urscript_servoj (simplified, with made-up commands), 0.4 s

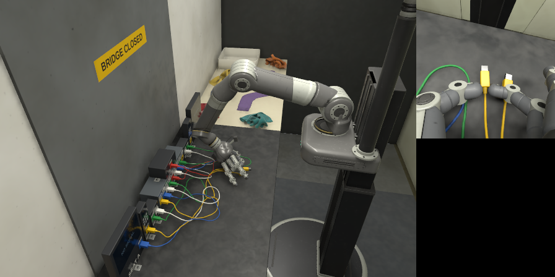R joints -14 65 -17 92 -8 87 -137, 418 15 13, -73 1 -68, -11 99 13, 8, tips 0 -17 159, 30 103 173, 0 14 161, -30 117 164. Torso joints 869. Camera 225 1206 1047, 24 -78 -58, -96 -27 -3
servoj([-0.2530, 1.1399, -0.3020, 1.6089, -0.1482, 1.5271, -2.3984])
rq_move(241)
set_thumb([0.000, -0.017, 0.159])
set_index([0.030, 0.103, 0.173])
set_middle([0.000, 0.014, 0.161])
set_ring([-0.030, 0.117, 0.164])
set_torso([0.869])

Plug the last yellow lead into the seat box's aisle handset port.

servoj([-0.2511, 1.1388, -0.3004, 1.6096, -0.1487, 1.5267, -2.3984])
rq_move(255)
set_thumb([0.000, 0.001, 0.146])
set_index([0.030, 0.094, 0.176])
set_middle([0.000, -0.016, 0.139])
set_ring([-0.030, 0.110, 0.169])
